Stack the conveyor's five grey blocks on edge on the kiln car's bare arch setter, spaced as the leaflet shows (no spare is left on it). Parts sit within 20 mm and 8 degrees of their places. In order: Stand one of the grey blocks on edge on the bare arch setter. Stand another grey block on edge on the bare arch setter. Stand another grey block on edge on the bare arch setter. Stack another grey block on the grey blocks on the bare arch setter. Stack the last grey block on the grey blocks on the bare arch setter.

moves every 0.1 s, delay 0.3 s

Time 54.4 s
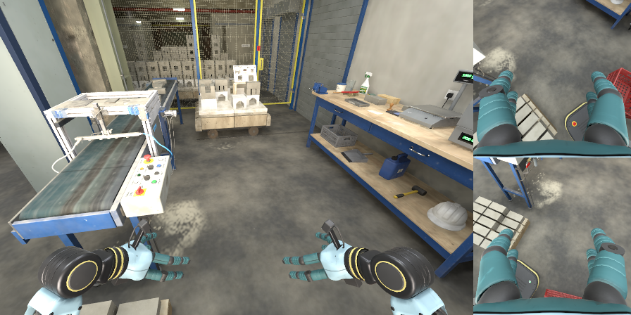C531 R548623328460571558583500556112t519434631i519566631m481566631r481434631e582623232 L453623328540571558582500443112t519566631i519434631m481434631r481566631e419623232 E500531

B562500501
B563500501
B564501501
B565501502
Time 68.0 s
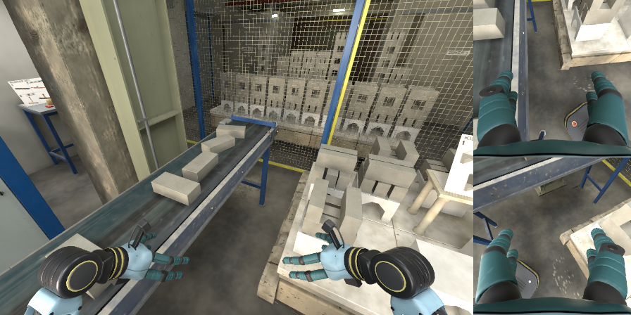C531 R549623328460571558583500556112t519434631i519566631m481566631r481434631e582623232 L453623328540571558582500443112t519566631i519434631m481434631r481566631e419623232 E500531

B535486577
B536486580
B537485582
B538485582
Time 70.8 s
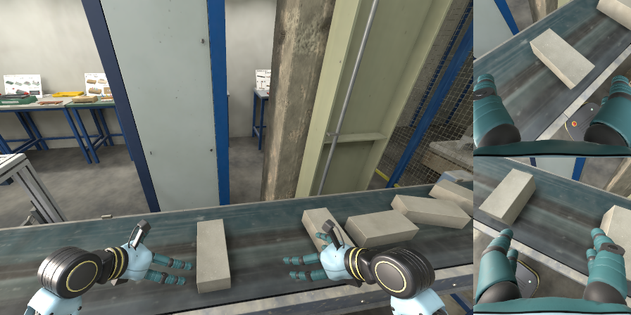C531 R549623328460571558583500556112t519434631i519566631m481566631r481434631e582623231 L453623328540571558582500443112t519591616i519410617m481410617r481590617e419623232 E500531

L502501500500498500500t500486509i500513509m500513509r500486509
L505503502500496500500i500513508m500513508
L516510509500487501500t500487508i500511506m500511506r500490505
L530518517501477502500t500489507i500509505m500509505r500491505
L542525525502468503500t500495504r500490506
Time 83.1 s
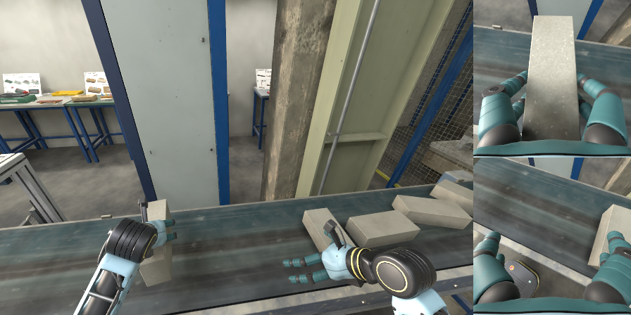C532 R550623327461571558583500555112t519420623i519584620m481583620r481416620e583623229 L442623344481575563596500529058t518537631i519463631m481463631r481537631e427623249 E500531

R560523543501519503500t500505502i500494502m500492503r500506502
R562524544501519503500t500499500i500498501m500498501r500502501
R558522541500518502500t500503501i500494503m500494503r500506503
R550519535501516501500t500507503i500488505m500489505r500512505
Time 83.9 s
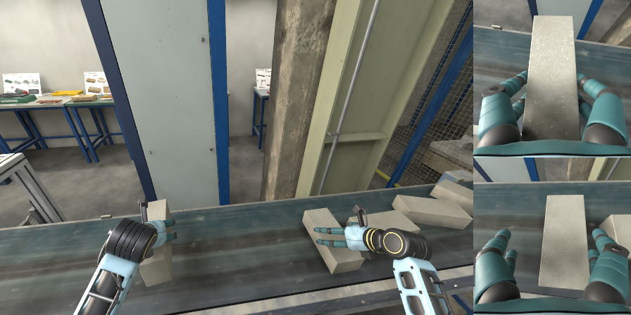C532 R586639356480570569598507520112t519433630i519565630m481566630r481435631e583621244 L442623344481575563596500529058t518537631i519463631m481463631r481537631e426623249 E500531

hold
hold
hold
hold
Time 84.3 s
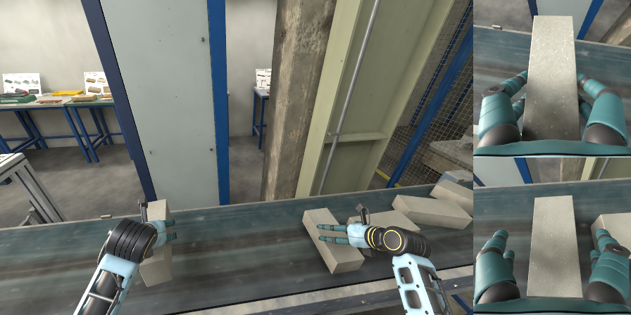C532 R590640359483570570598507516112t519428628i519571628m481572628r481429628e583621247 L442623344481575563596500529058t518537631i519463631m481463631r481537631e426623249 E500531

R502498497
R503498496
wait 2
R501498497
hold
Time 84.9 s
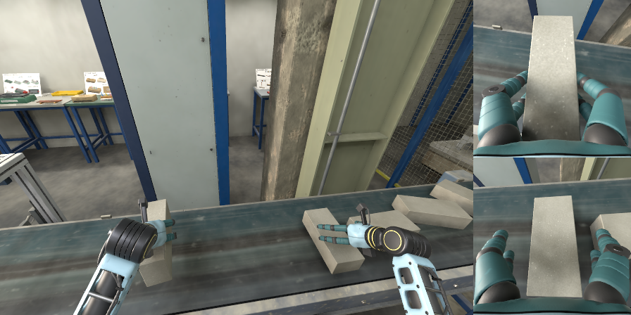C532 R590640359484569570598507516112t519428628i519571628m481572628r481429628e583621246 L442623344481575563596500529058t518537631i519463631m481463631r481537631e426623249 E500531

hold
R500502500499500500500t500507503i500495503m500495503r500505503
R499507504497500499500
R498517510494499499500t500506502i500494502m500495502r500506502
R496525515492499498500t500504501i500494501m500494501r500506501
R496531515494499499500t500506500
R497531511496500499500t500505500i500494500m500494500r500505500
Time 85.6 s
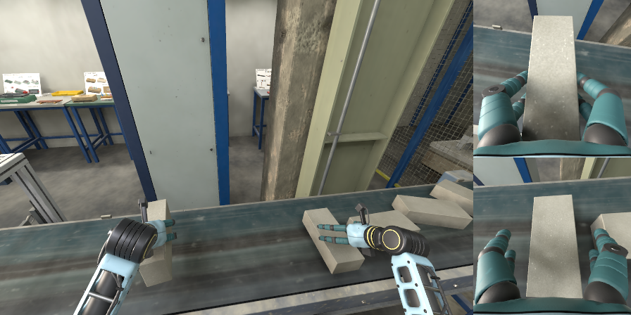C532 R590641360484571569599507516112t519433630i519568630m481569630r481432630e583621248 L442623344481575563596500529058t518537631i519463631m481463631r481537631e426623249 E500531

R499523505t500505500i500495500m500494500r500505500
R500514501500500500500t500505500i500495500m500499500r500505500
R500507499t500505500i500495500r500500501
Rt500505500i500495500r500500501
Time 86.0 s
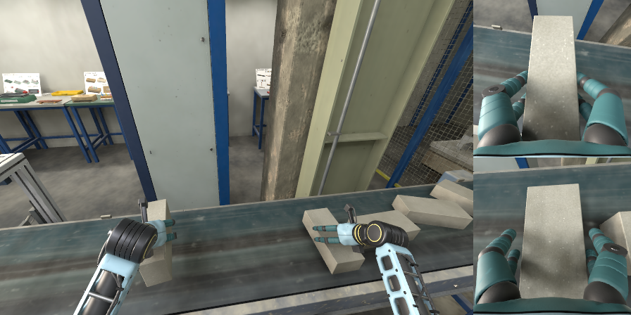C532 R588652365484576563598507516106t519440631i519562631m481563631r481438631e582619255 L442623344481575563596500529058t518537631i519463631m481463631r481537631e427623248 E500531

Rt500509502i500485503m500479504r500518503
R501502498t500520502i500468502m500461503r500538502
Rt500529501i500453498m500449499r500550498
Rt500529500m500453499r500544498
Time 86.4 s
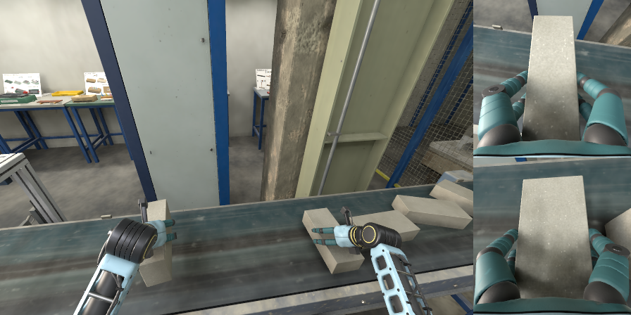C532 R588656367484577562598507516097t519444631i519558631m481564630r481438631e582618257 L442623344481575564596500529058t518537631i519463631m481463631r481537631e427623249 E500531

Rt500529500i500453497
Rr500541498
hold
hold
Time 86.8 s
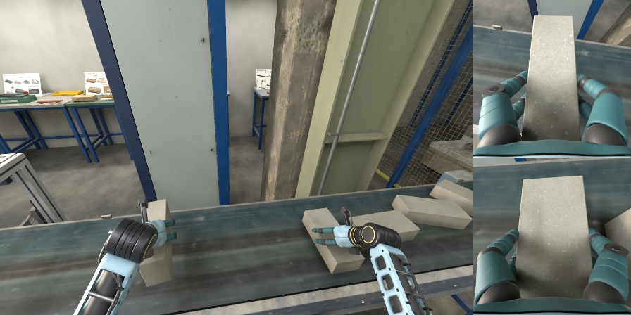C532 R588656367485577563599506516094t519446631i519556631m481558631r481446631e582618257 L442623344481575564596500529058t518537631i519463631m481463631r481537631e427623249 E500531

R499501498501500498500
R496500497502500493500
R489497496503500480500
R480493495505500467500
R472492493507500456500
R467494492509500453500i500455497r500543498
R464498492509500453500
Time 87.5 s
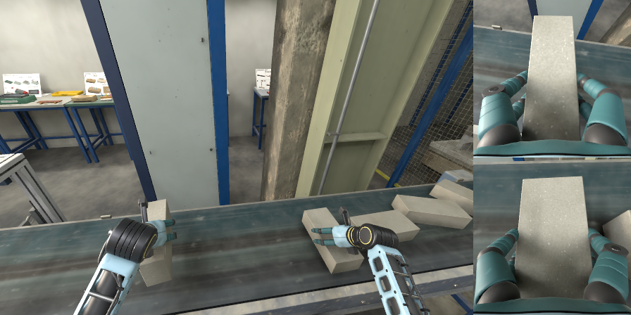C532 R587655366490577564599499516093t519446631i519556631m481558631r481446631e580619255 L441623344481575563596500529058t518537631i519463631m481463631r481537631e426623249 E500531

R464502492508500455500e473507494
R465505492508500458500
R467505492507500462500
R472504493506500472500
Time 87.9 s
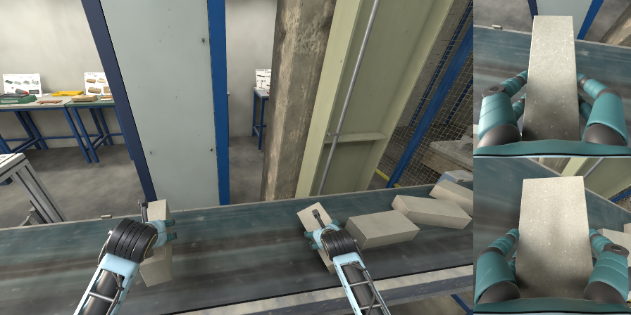C532 R579651366529566570584448514094t519447631i519557631m481559630r481447631e573623251 L442623344481575564596500529058t518537631i519463631m481463631r481537631e427623249 E500531

R479502494505500482500
R485499495503499493500
hold
hold
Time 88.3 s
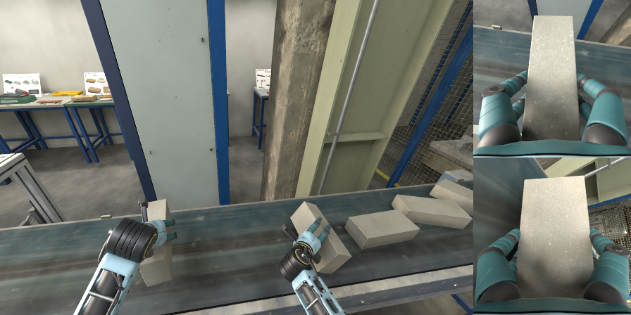C532 R569652364556538574548413509094t518448631i519558631m481560630r481448632e565624250 L441623344481575563596500529058t518537631i519463631m481463631r481537631e426623249 E500531

hold
hold
R492496496t500514501i500476502m500475503r500520501
R489495495t500499500i500499500m500499500r500501500
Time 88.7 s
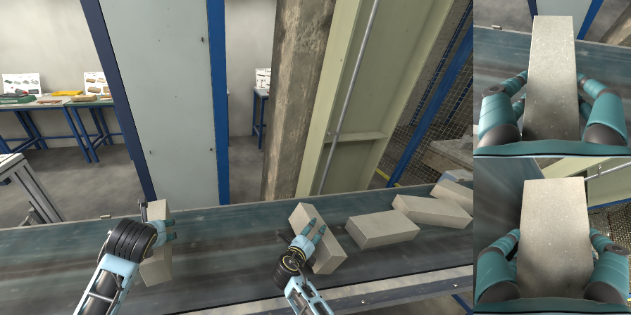C532 R567652363558532575540409507093t518448631i519558631m481560630r481449631e563624250 L441623344481575563596500529058t518537631i519463631m481463631r481537631e426623248 E500531

R483492494500500502500t500498500i500502500m500502500r500498500
R478489493500500502500t500496500i500503500m500503500r500495500
R476487492500500504500t500491500i500506501m500505501r500489500
R483486493499500508500i500504501m500503502r500490500
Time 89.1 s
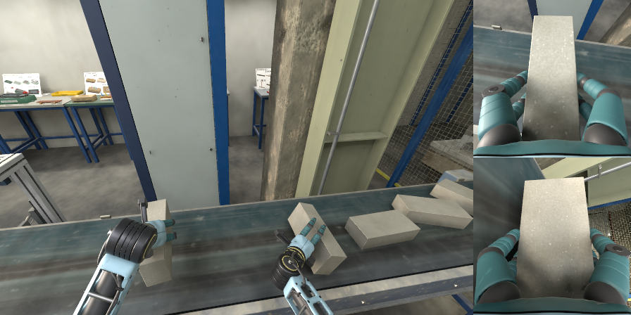C532 R565652363558532575541409507097t518446631i519560630m481562629r481449631e563624250 L441623344481575563596500529058t518537631i519463631m481463631r481537631e426623248 E500531

R497485495498500518500i500500501m500498502r500494501
R509484497496500527500i500498500r500498501
R513486498497499527500r500502500e506501497
R511489498498499520500m500498500r500503500
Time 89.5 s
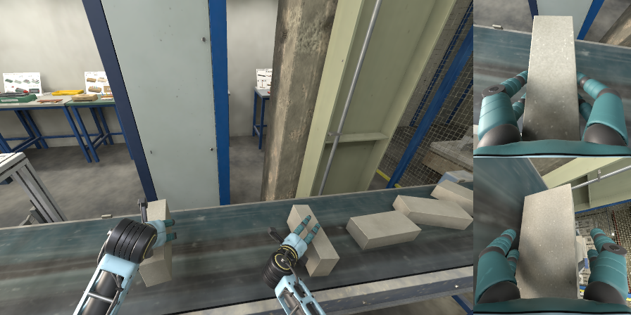C532 R559649362556536575546412508111t518437631i519565631m481567630r481436631e561624250 L442623344481575564596499529058t518537631i519463631m481463631r481537631e427623249 E500531

R506493497499500510500
hold
R501497497500500501500
hold
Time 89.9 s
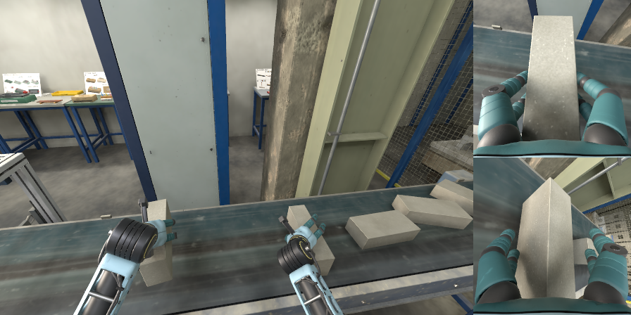C532 R561645362542553573570429511109t518437631i519563631m481563631r481437631e562625248 L442623344481575563596500529058t518537631i519463631m481463631r481537631e426623249 E500531

hold
R506502498498501515500t500505500i500495500m500495500r500505500
R509504498497502529500
R510504498496502538500t500504500i500495500m500495500r500505500
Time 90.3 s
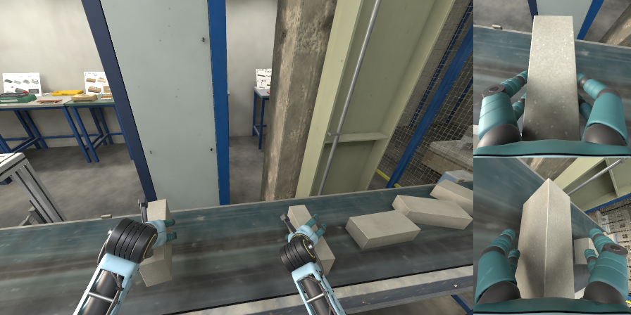C532 R562644361541554573571431512109t518437631i519563631m481563631r481437631e562625248 L442623344481575563596499529058t518537631i519463631m481463631r481537631e427623249 E500531

R510504498496501538500t500504500i500495500m500495500r500504500e507498505
R510504498496501537500t500504500i500495500m500495500r500504500e509498507
R510504498496501535500t500504500i500495500m500495500r500504500e509497507
R507502498497501526500t500504500i500495500m500495500r500504500
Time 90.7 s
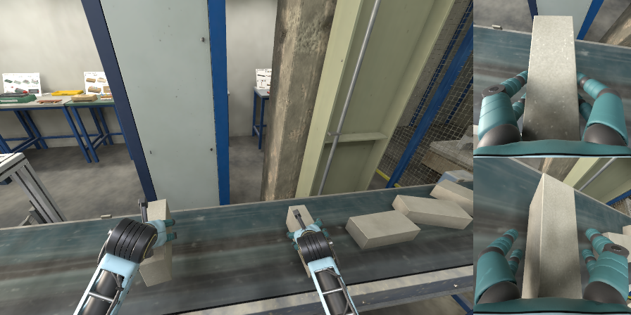C532 R563647362522568570590458512099t518442631i519557631m481557631r481443631e562625248 L442623344481575563596500529058t518537631i519463631m481463631r481537631e427623249 E500531

R505500497499500516500t500504500i500495500m500495500r500504500
R503499497500500507500t500504500i500495500m500495500r500504500
R502499497500500503500t500504500i500495500m500495500r500504500
Rt500504500i500495500m500495500r500504500
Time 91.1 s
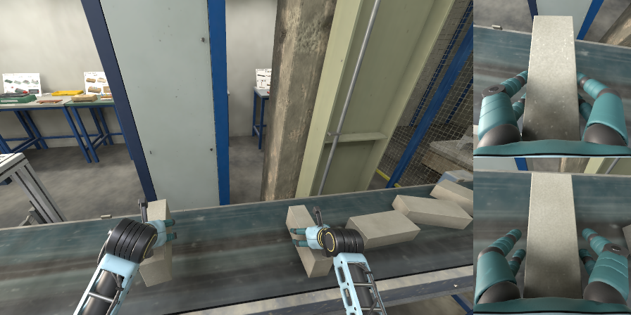C532 R565649362495574567599496512088t518448631i519552631m481551631r481447631e565624249 L442623344481575563596500529058t518537631i519463631m481463631r481537631e426623249 E500531

Rt500504500i500495500m500495500r500504500
Rt500504500i500495500m500495500r500505500
Rt500504500i500495500m500495500
Rt500504500i500495500m500495500r500505500
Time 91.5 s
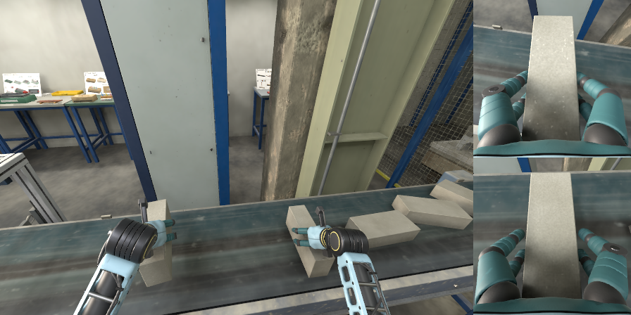C532 R565649362492574566599500512077t518452631i519546631m481546631r481452631e565624249 L442623344481575563596500529058t518537631i519463631m481463631r481537631e427623249 E500531

Rt500504500i500495500m500495500r500505500
Rt500505500i500495500m500495500r500505500
Rt500505500i500495500m500495500r500505500
Rt501500500i500499500m500499500r500505500
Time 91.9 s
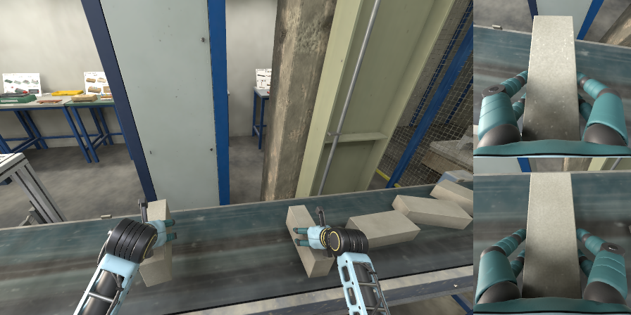C532 R565649362492574566599500512067t518457631i519540631m481540631r481457631e565624249 L442623344481575563596500529058t518537631i519463631m481463631r481537631e427623249 E500531

Rt500504500i500493500m500493500r500507500
Rt500515498i500477496m500477496r500522497
Rt500525494i500463489m500463489r500536490
Rt500528493i500459486m500459486r500541487
hold
Rt500526494
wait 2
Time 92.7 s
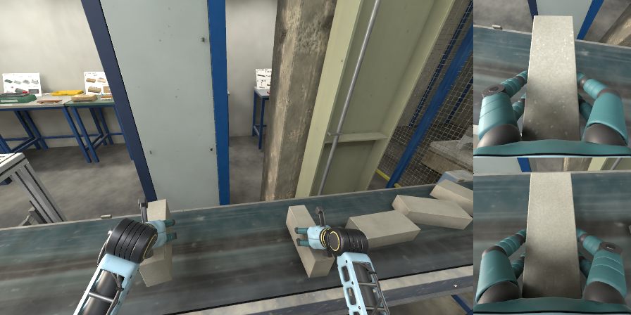C532 R565649362492574566599500512058t519462631i519537631m481537631r481462631e565624249 L442623344481575563596500529058t518537631i519463631m481463631r481537631e427623249 E500531

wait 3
R502497497
R502495496
R502489496
R501481496
R501465496
R501449495
R500436492 L500489491502500500500
R498437485503501500500
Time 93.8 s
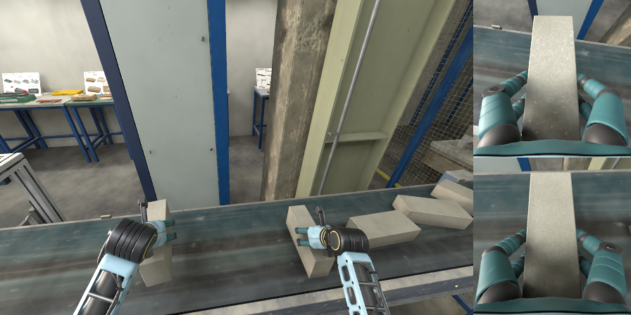C532 R565648361492575565599500512058t518462631i519537631m481537631r481462631e565624248 L442623343481575563596500529058t518537631i519463631m481463631r481537631e426623247 E500531

R496446474503504500500
R495457462502506500500e497503491
R494471455501508501500
R494479455502508501500
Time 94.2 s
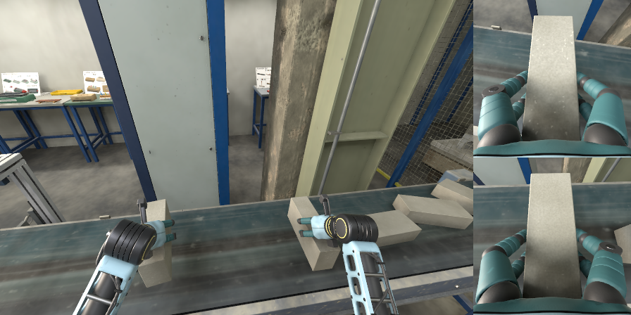C532 R565634359492575565599500512058t518462631i519537631m481537631r481462631e564623251 L441623342481575564596500529058t518537631i519463631m481463631r481537631e426623246 E500531

R495485464502506501500
R497487475502504500500 L501490493
R499488486
hold
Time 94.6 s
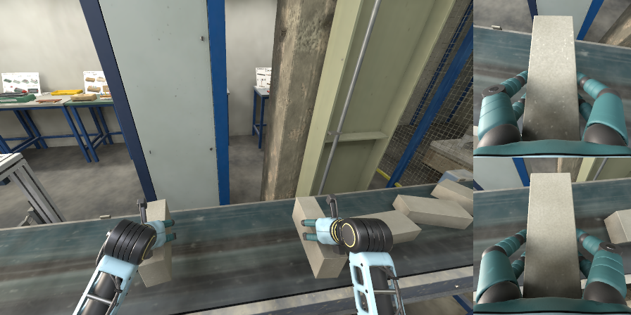C532 R563625347498575566600500503058t518462631i519537631m481537631r481462631e562625244 L441623343481575564596500529058t518537631i519463631m481463631r481537631e426623246 E500531

R500489494
hold
hold
hold
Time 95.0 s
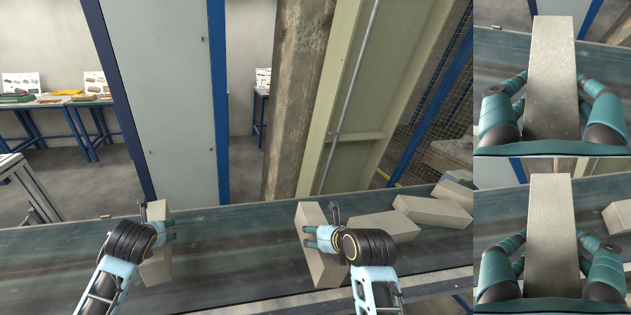C532 R562625342500575567600500500058t518462631i519537631m481537631r481462631e561626240 L441623343481575564596500529058t518537631i519463631m481463631r481537631e426623247 E500531

B497498495
B491495485
B483492473
B477489463
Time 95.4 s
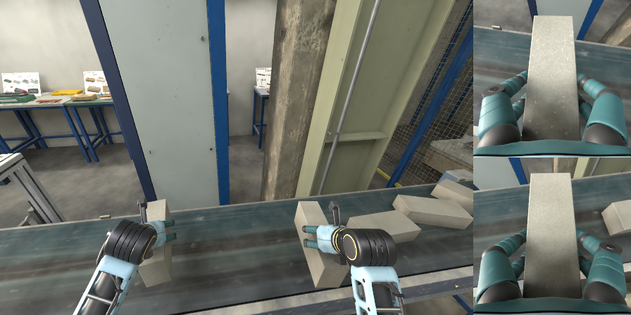C532 R562625342500574567600500500058t518462631i519537631m481537631r481462631e561626240 L441623343481575564596500529058t518537631i519463631m481463631r481537631e426623247 E500531

B471485453
B465483445
B460481437
B457480431
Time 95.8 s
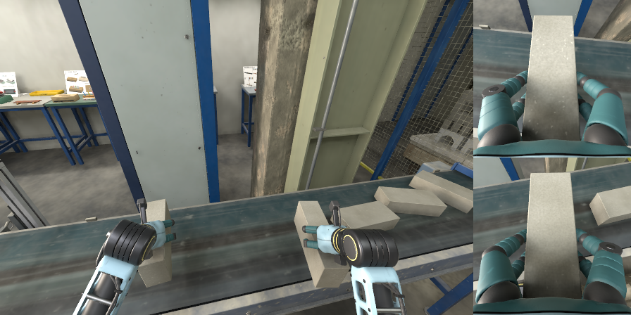C532 R563625341500575567600500500058t518462631i519537631m481537631r481462631e564626235 L442624342481575563596499529058t518537631i519463631m481463631r481537631e429623244 E500531

B454478426
B451477423
B449477421
B449477420
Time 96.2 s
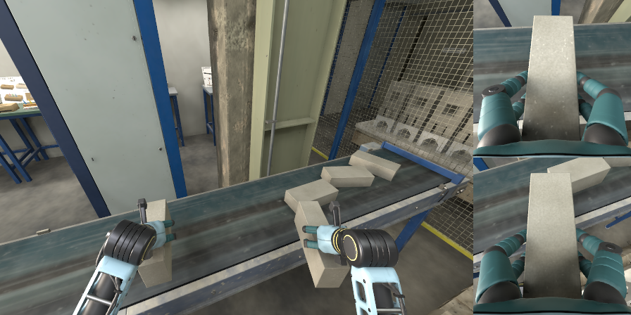C532 R562625342500574567600500500058t518462631i519537631m481537631r481462631e561626239 L441623342481575564596500529058t518537631i519463631m481463631r481537631e426623246 E500531

B450478421
B452478424
B455479428
B458481434
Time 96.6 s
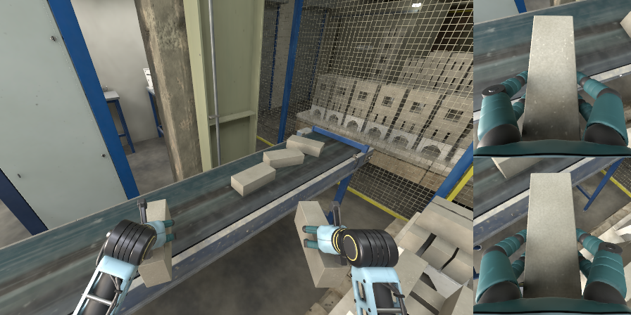C532 R562625342500574567600500500058t518462631i519537631m481537631r481462631e561626239 L441623342481575564596500529058t518537631i519463631m481463631r481537631e425623246 E500531

B463483441
B468484449
B474487458
L498491494501500501500 B480490468
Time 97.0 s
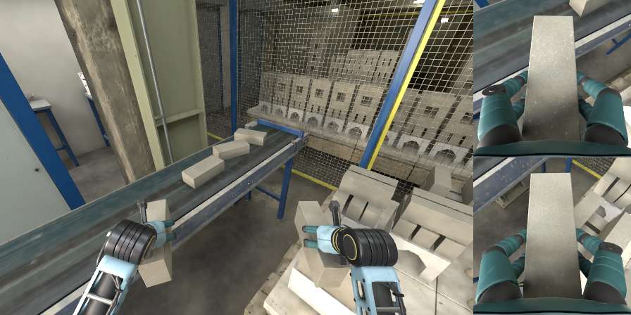C532 R562625342500574567600500500058t518462631i519537631m481537631r481462631e562626237 L441623343481575564596500529058t518537631i519463631m481463631r481537631e427623247 E500531

L498491495 B487493479
B494497490
B499497494
B502492489
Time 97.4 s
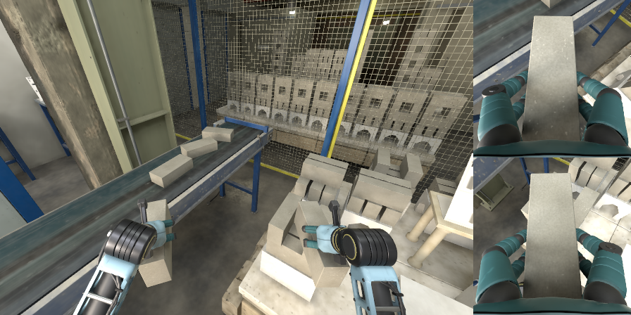C532 R562625343500574567600500500058t518462631i519537631m481537631r481462631e560626241 L441623343481575564596500529058t518537631i519463631m481463631r481537631e425623248 E500531

B503484478
B504476467
B505468457
B506461448
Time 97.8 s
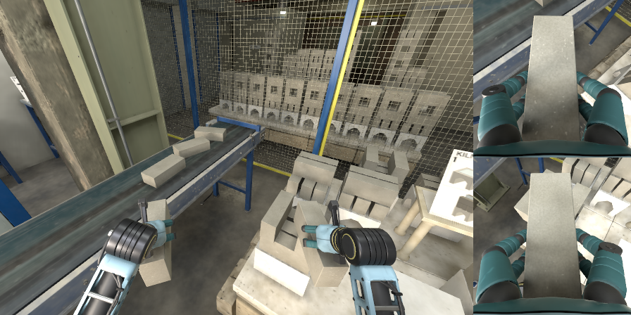C532 R562625343500574567600500500058t518462631i519537631m481537631r481462631e563626241 L441623344481575564596500529058t518537631i519463631m481463631r481537631e427623248 E500531

B506455440
B506450434
B507446428
B507444424
